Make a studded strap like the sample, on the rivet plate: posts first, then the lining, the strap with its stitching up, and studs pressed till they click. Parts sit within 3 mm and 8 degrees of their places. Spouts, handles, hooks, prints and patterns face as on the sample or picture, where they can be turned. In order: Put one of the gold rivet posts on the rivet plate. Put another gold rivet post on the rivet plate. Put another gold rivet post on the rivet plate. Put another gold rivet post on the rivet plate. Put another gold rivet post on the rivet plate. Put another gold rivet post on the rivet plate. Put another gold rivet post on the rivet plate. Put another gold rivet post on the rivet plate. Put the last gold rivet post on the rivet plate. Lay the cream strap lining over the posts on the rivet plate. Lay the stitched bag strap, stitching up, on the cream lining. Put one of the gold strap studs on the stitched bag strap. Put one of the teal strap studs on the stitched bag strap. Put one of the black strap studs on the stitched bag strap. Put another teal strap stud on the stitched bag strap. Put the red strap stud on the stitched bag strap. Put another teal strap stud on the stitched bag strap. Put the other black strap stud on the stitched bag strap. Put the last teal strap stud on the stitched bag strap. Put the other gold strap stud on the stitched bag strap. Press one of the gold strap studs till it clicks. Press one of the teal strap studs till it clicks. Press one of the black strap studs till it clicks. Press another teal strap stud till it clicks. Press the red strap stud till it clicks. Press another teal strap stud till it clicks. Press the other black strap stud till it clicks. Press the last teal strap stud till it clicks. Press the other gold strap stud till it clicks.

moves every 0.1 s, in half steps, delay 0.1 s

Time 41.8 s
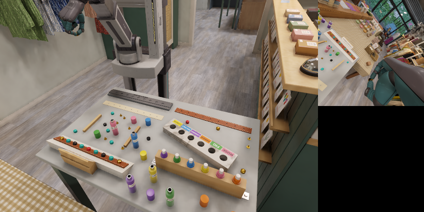C538 R409556447481598509457500410000t518537604i520557603m507533573r492528566l483531558e430525486

hold
hold
B500502500
B499507500
B497515500
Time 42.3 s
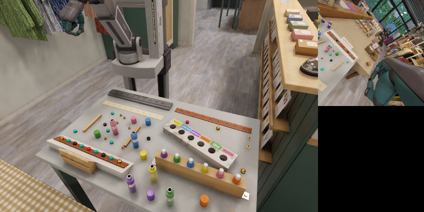C538 R409556447481598509457500410000t518537604i520557603m507533573r492528566l483531558e430525486

B496524500
B495532500
Rt500505497i500497499r499501498l500500501 B494538500
B492544500
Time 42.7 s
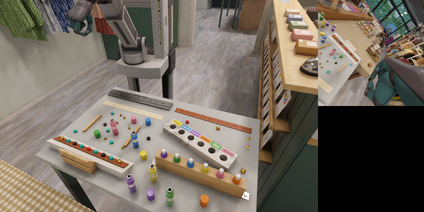C538 R421556444482598509457500410000t518537604i520557603m507533573r492528566l483531558e439525484

B491549500
B491553500
B491556499
B490559499
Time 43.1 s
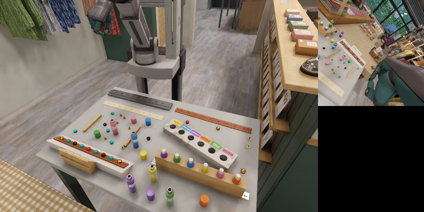C538 R443556441481598509457500410000t517538604i519557604m507533573r492529566l483531558e460525480

B490559500
B491557500
B491556500
B491552500
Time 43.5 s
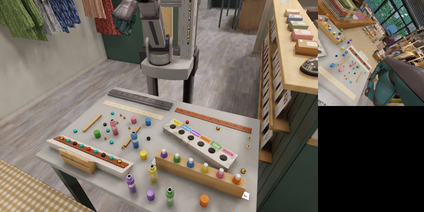C538 R469556436481598509457500410000t517538604i519557604m507533573r492529566l483531558e486525476

B492549500
B493543500
B494537500
B495530499
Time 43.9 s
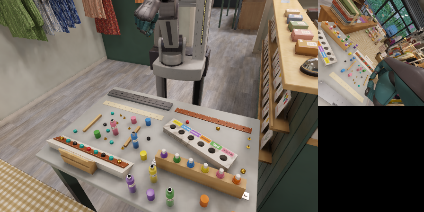C538 R489556432481598509457500410000t517538604i519557604m507533573r492529566l483531558e507525472

B496522499
B497514500
B499506501
hold
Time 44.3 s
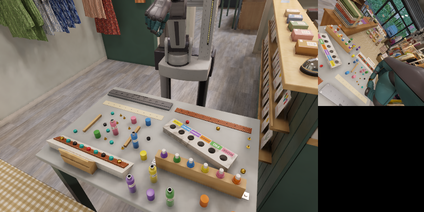C538 R497556431481598509457500410000t517538604i519557604m507533573r492529566l483531558e517525470

hold
hold
hold
R499502499
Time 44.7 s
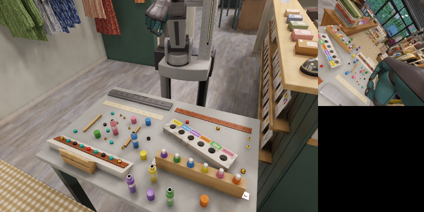C538 R497556431481598509457500410000t517538604i519557604m507533573r492529566l483531558e518525470

R496508499e500508500
R496516499e500516500
R497524497e499524499
R499532499e500532500
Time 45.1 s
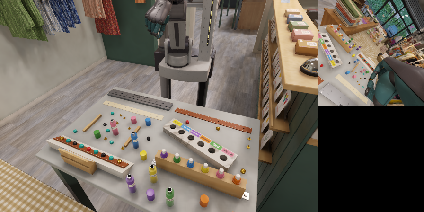C538 R497559431481598509457500410000t517538604i519557604m507533573r492529566l483531558e517527470

R499540499e500540500
R497548497e500546500
R497554497e500552500
R497552500e500552500
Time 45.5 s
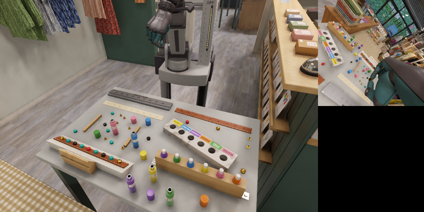C538 R497568430481598509457500410000t517538604i519557604m507533573r492529566l483531558e517535470

R497544500e500544500
R497534497e500534500
R497536497e499536499
R499544499e500544500
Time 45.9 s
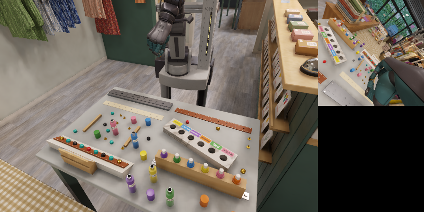C538 R497577431481598509457500410000t517538604i519557604m507533573r492529566l483531558e517545470

R499548499e499548501
R499544499e500544500
R496544499t500503498i501496498e500544500
R496544499e500544500
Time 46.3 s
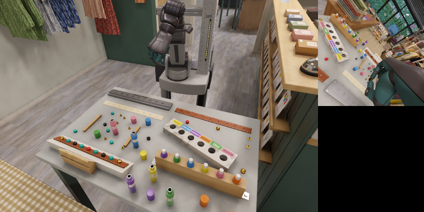C538 R497588431481598509457500410000t517538604i519557604m507533573r492529566l483531558e518555470

R499544499e500544500
R499546499e500546500
R499546499e500546500
R499544499e500544500
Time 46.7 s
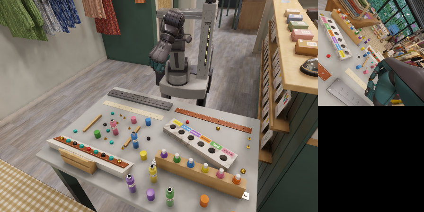C538 R497598431481598509457500410000t517537604i519557603m507533573r492529566l483531558e517565470

R499544499e500544500
R496546499e500546500
R496548499e500548500
R499546499e500546500
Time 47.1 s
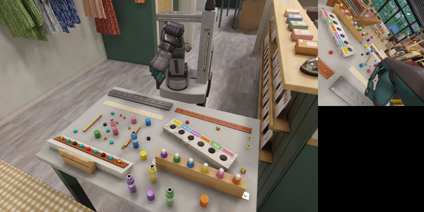C538 R497608431481598509457500410000t517537604i519557603m507533573r492529566l483531558e517575470

R499544499e500544500
R499546499e501546499
R499542499e500542500
R499538499e500538500
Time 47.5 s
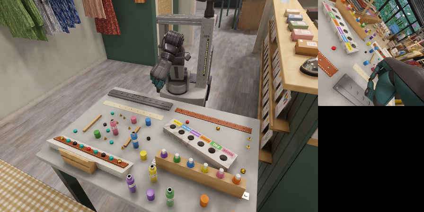C538 R497618431481598509457500410000t517537604i519557603m507533573r492529566l483531558e517585470

R499534499e500536497
R496528499e500530497
R496518499e497518500
R499510499
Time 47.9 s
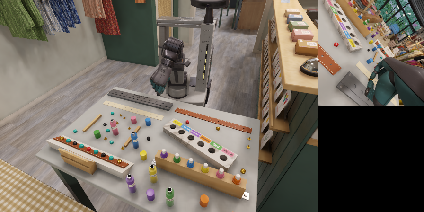C538 R497624431481598509457500410000t517537604i519557603m507533573r492529566l483531558e517592470

hold
hold
hold
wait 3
R497494500
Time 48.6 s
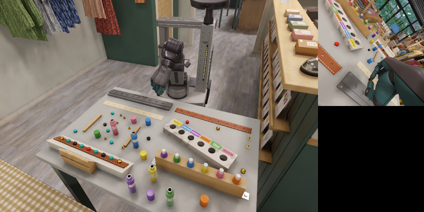C538 R497625431481598509457500410000t517537604i519557603m507533573r492529566l483531558e517593470

R496492502
R495520506503500506500
R495550509505500513500
R496558507506498514500
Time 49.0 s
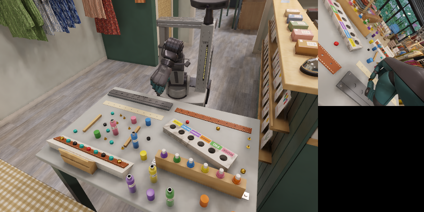C538 R496625431480597510457500410000t517537604i519557603m507533573r492529566l483531558e518594470

R496550504506498511500
R496536502503500508500
R497522500502500504500
R499512501
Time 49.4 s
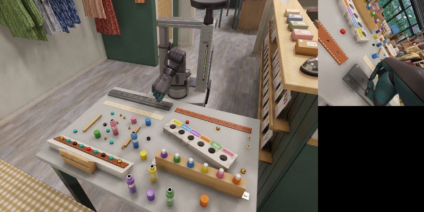C538 R496636433471595513457500409000t517537604i519557603m507533573r492529566l483531558e521604471

hold
R499500499500500500500
hold
hold
hold
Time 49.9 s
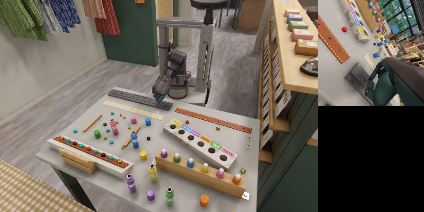C538 R496637433471595514458500409000t517537604i519557603m507533573r492529566l483531558e521606471

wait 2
R501510499
R504520498
R504520498
R503514497
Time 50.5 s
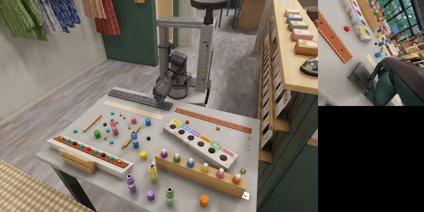C538 R497640433471595514458500409000t517537604i519557603m507533573r492529566l483531558e522608471

R500510497
R499508499
R500508497
R503508497
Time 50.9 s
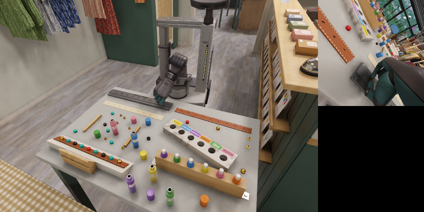C538 R497641433470595514458500409000t517537604i519557603m507533573r492529566l483531558e522609472

R504508496
hold
R503506497
hold
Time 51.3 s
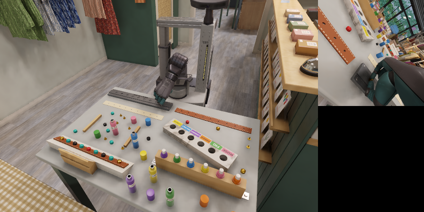C538 R498641432471595513457500409000t517537604i519557603m507533573r492529566l483531558e523609471

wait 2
Rt501502499i500498499r500500499
Rt500499500i500499500r501500500l501500500
Ri500501500r499500500l499500500
R499506499r499500500l499500500
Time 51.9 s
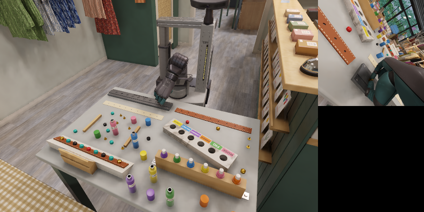C538 R498641432471595513458500409000t517537604i519557603m507533573r492529566l483531558e523609471

Rt500498500i500502501l500500501
Rl501500500
Rt500494502i499506502
Rr500500499
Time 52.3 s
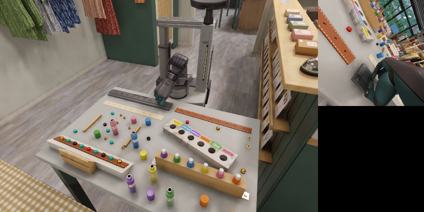C538 R498641432471595514458500409000t516536603i520557602m507533573r491529567l482531558e523609471

Rt501495501i499507503
Rt501496501i499506503
R500498497i499506503
R505482494
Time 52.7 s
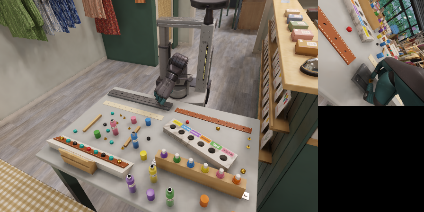C538 R498641432471595514458500409000t517531604i519560602m507533573r491529566l482531558e523609471

R519474482501498499500t500501500i499504502
R538480464498494496500t500503500i500499500m500501506r500500503l501500504
R556488448498492493500i500497499m500502508r500501506l500500504
R571494437498488490500m500503509r500501506l500501509
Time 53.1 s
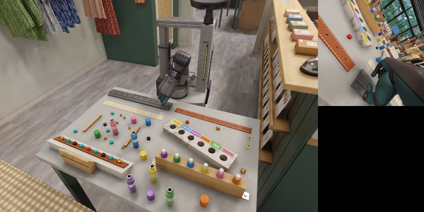C538 R503637428471595513459500409004t517531604i518566605m507533574r491529567l482531558e526605467

R576496431498488490500l500501506
R577498430498488490500r500501503
R577498430497486489500m499501503r500501503l500501502
R580498430497486489500r500501503l500501502
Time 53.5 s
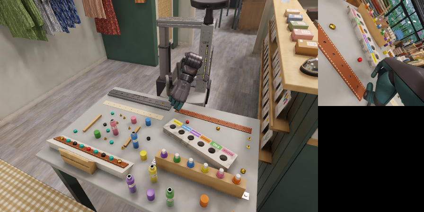C538 R519636414476597510467502406002t517533604i518563604m507536582r492530574l482531566e535602456

R580498430497486489500r500501503l500501502
R579498428497488489500m500500502l500501504
R577498430497488489500
R577496430497486489500
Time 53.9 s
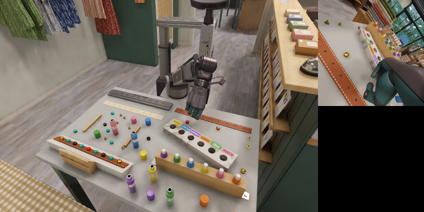C538 R537636398483598506477502403002t517533604i518563604m506536585r492531577l482532568e546600443

R579498428497486489500m500500501l500500501
R577498430497488489500
R577498430498488487500
R579498428498486487500
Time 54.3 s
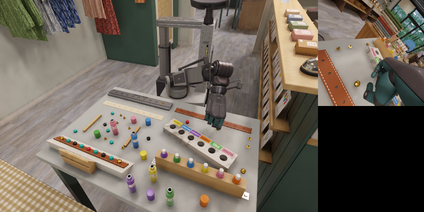C538 R555635382489599503486502401002t517533604i518563604m506536586r492532578l482532570e556598430

R576496431497486489500
R571498437495488490500
R558502445497490492500
R546506455498494493500
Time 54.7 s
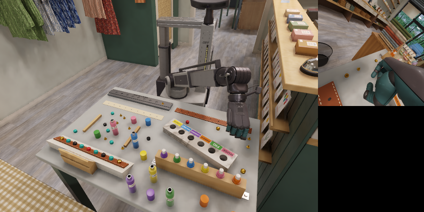C538 R572635368496600501496501400002t517533604i518563604m506536586r492532578l482532570e566597416

R530512470497496494500
R511516488
R499514499
hold
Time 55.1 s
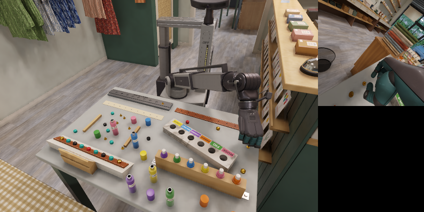C538 R580637361500600500500500400002t517533604i518563604m506536586r492532578l482532570e570599410

hold
hold
hold
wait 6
R500510497
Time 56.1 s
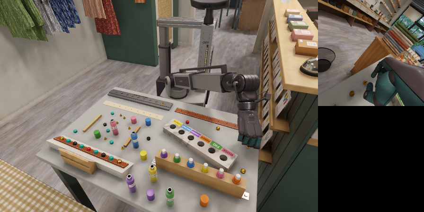C538 R579638361500600500500500400002t517533604i518563604m506536586r492532578l482532570e570600411

R501522496
R500526497
R499524499
R500520500501500499500
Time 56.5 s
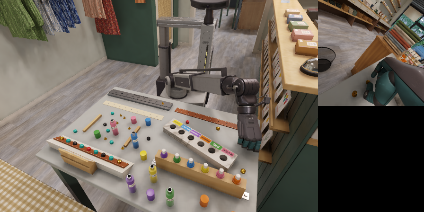C538 R580643360500600500500500400002t517533604i518563604m506536586r492532578l482532570e570603410

R500514500
R499508499
hold
Ri500500501
Rt501500499
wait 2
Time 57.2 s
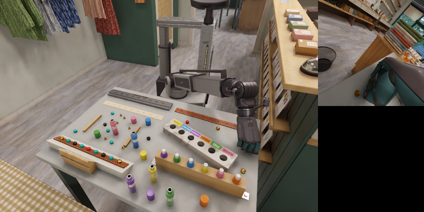C538 R580645360500600500500500400002t518533604i518563604m506536586r492532578l482532570e570606410

Rt500503500i500497500
Rt499505501i500496500
hold
R497502500t500503500i501496499
Rt500502500i500496499
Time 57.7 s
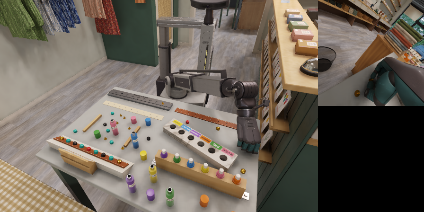C538 R580645360500600500500500400000t517537604i519559604m506536586r492532578l482532570e570606410

Rt500499500i500499500
Rt500500498i500498499m500500499r500499498l501500499
Rt501501498i501497499m500498496r500499496l501499496
hold
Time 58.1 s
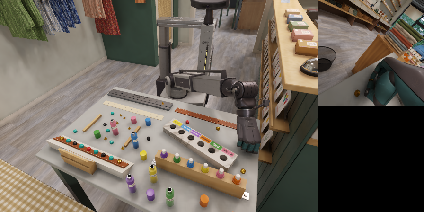C538 R580645360500600500500500400000t517536604i519557603m506536586r492531578l482532570e570606410

Rt501504498i501496498m500498496r500499496l501499496
Rm500498496r500499496l501499496
Rt500503498i500496498m500498496r500499496
Rm500499496r500499496l501500496
R496492502m500499496r500499496l501500497
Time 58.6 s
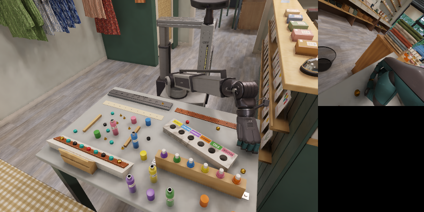C538 R580645360500600500500500400000t518537604i519557603m506533580r492530572l483531563e570606410

R490478505
R477472517500502503500m500500496r500499496l501500498
R456476533500504503500
R437484548502508504500
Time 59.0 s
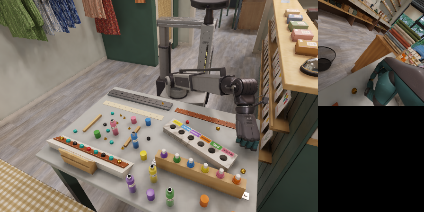C538 R578642362500600500499500400000t518537604i519557603m507532576r492529569l483531560e568603412

R425490559503510506500m500500498r500500498
R420492565502510507500
R418494566502510507500
R415494566502512507500
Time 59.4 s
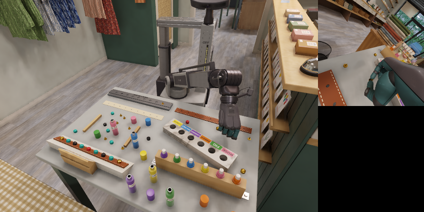C538 R563639375496600501492501400000t518537604i519557603m507533573r492528567l483531559e558601424

R415494566502512507500
R415494566502512507500
R415494566505512507500
R415494566505512507500
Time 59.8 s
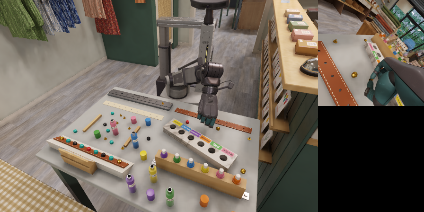C538 R545638390492600502484501401000t518537604i519557603m507533573r492528567l483531559e546601438

R415494566502512507500
R414494568502512507500
R415494566503512508500
R414494565503512508500
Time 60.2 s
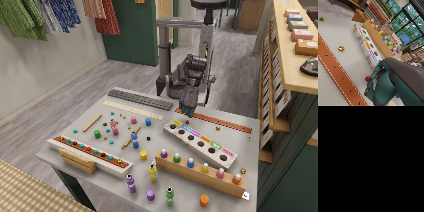C538 R526636405487599504475501403000t518537604i519557603m507533573r492528567l483531559e535602451

R413494566503512508500
R414494568502512507500
R415494566502512507500
R418494563505510507500
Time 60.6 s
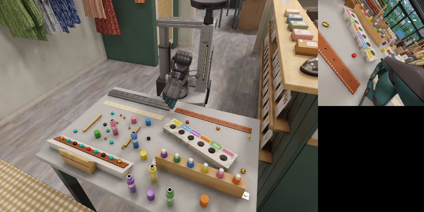C538 R508635420483598506466500406000t518537604i519557603m507533573r492528567l483531559e524602463

R425496556505510507500
R434500548503508506500
R445504539502506504500
R463510526500504503500
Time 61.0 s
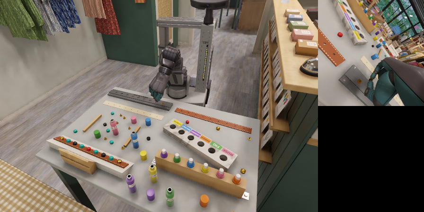C538 R492634433480597509460500408000t518537604i519557603m507533573r492528567l483531559e514602473

R483516509
R496514502501502501500
R499508499
hold
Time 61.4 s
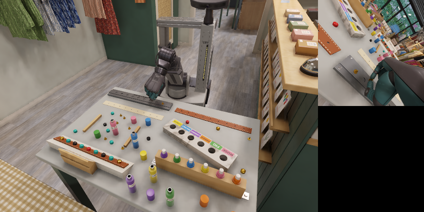C538 R488637437479597510458500409000t518537604i519557603m507533573r492528567l483531559e511605476

hold
hold
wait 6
Rt499503498r499501498
hold
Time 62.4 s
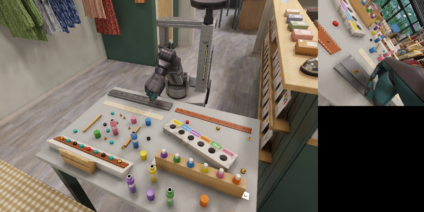C538 R488637437478597510458500409000t518537604i519557603m507533573r492528567l483531559e511605476

hold
R504510496
R508520494
R507520495
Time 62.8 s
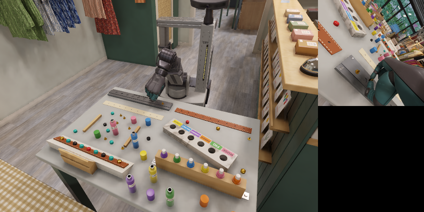C538 R489639436478597510458500409000t517537604i519557603m507533573r492529567l483531558e512606476

R503514497
R500510497
R499508499
R501506499
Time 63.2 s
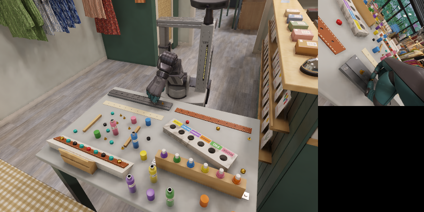C538 R490641436478597510458500409000t517537604i519557603m507533573r492529567l483531558e513609476

R503506497
R503506497
R503506497
hold
